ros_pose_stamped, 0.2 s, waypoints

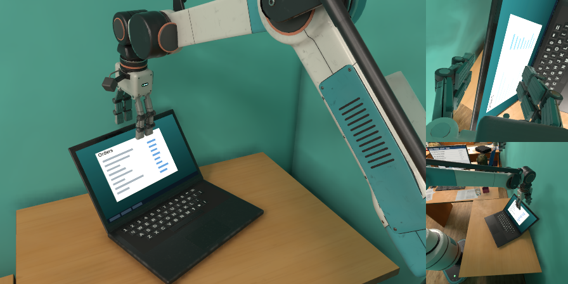R 729 -391 220, 16 -7 -98, -91 39 -18, 75. Camera 211 387 633, 32 -83 -46, -94 -35 -1
pose: {position: {x: 0.7286, y: -0.3908, z: 0.2201}, orientation: {x: -0.549, y: 0.831, z: -0.076, w: 0.047}}
gripper: {position: 0.0754}

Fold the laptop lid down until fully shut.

pose: {position: {x: 0.7439, y: -0.3928, z: 0.1849}, orientation: {x: -0.546, y: 0.831, z: -0.088, w: 0.054}}
